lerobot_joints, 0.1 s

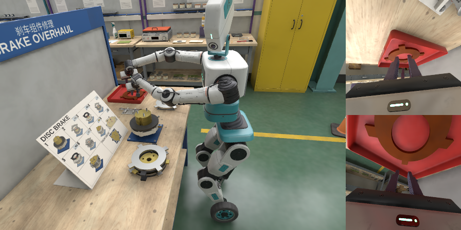R joints 97 17 -123 34 -99 73 -93, 712 -415 64, 26 -56 -78, 91 42 0, 31. L joints 73 -17 -57 37 66 -54 -23, 630 -241 64, 31 -66 -69, 91 43 0, 31. Torso joints 325. Base. Camera 243 1080 707, 7 -84 -54, -100 -5 -6
{"right_j1.pos": 96.9, "right_j2.pos": 16.9, "right_j3.pos": -123.2, "right_j4.pos": 34.0, "right_j5.pos": -99.3, "right_j6.pos": 73.5, "right_j7.pos": -93.3, "right_grip.pos": 24, "left_j1.pos": 73.1, "left_j2.pos": -17.1, "left_j3.pos": -56.9, "left_j4.pos": 36.8, "left_j5.pos": 66.3, "left_j6.pos": -53.8, "left_j7.pos": -23.1, "left_grip.pos": 24, "t1.pos": 325.0, "forward.pos": 0.0, "left.pos": 0.0, "turn_left.pos": 0.0}

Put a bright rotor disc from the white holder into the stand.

{"right_j1.pos": 96.7, "right_j2.pos": 16.7, "right_j3.pos": -123.1, "right_j4.pos": 33.6, "right_j5.pos": -99.2, "right_j6.pos": 73.4, "right_j7.pos": -93.4, "right_grip.pos": 24, "left_j1.pos": 73.0, "left_j2.pos": -17.1, "left_j3.pos": -56.9, "left_j4.pos": 36.5, "left_j5.pos": 66.5, "left_j6.pos": -53.6, "left_j7.pos": -23.4, "left_grip.pos": 24, "t1.pos": 352.9, "forward.pos": 0.0, "left.pos": 0.1, "turn_left.pos": 0.0}
